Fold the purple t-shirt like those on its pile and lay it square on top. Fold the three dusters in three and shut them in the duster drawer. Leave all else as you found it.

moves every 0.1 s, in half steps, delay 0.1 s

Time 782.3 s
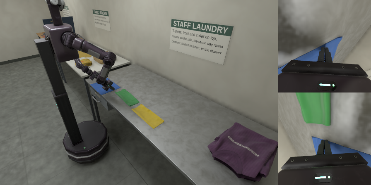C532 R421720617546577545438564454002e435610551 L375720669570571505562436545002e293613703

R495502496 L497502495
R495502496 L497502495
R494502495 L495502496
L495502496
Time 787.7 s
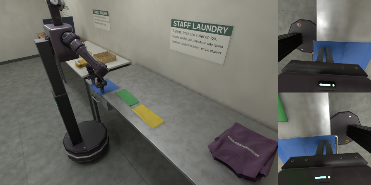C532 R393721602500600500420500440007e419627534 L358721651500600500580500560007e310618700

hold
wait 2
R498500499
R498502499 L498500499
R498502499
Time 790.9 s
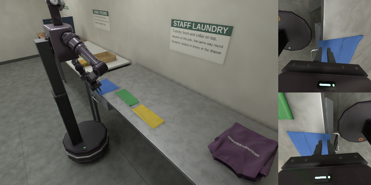C532 R388715597521591535426538445017e422616519 L350715647539592509576462553016e296611705

R489494488525496480515e474532506 L482494493512504468516e483544467
R489500491525496480500e460536494 L485498493513504469500e479546460
R491508492524496478500e451540489 L488508495515504471500e475548455
R492512493522494477500e448540490 L491512495516504472500e474548451
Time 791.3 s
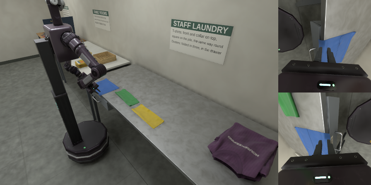C532 R386715595532580551434558452017e417622520 L347714646558580514567443548016e293619699

R494512495522494477500e447536491 L491514495516504472500e474542451
R492512493522496477500e444532491 L492512493516506472500e472538450
R491512492522496477500e443532493 L491512492515506473500e472534447
R491512492522494477500e443528493 L490512494515504473500e473532445
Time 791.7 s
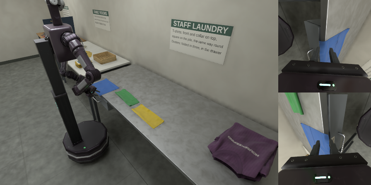C532 R384717594543564564448575460032e405630518 L345717645575564520554425538032e287629688

R491512492521494479500e439528495 L488512495515504473500e476532442
R491512492521496479500e436526498 L490512494515504473500e477530438
R491512492521496479500e431526504 L491510492515506473500e469526431
R492508493516496485500e448518505 L491508495511504481500e472516444
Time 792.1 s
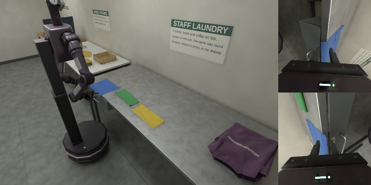C532 R383720592549544575463589472032e392636517 L343720644586545523538412527032e281636676

L493504499
R500500500501500498500
L502500501500500500500
hold
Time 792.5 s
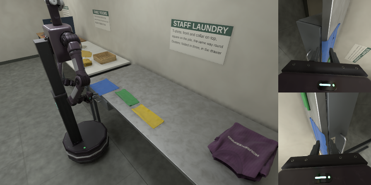C532 R381721591550535579470593478032e385638518 L341721643590536524531407522032e277638669

L498500499
hold
R500500497500500500503 L498500499500500500510
R503502500 L503504503
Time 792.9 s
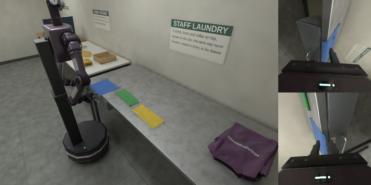C532 R382721591551535579470593478032e385639518 L342721643590535524531407522032e277638668

R506502502 L506506505
R507502504 L508506507
R507502504e501498493 L506506505e495500496
R507502504500498500500e499496492 L507506504e492500493
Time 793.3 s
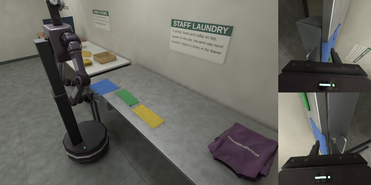C532 R383722592551535579470593478035e385639519 L343722644590536524531407522042e278638668

R506502502e500498494 L505506504
R506502502 L506506505
R505502504 L508506507500498500500
R508500507 L509502508e496498499
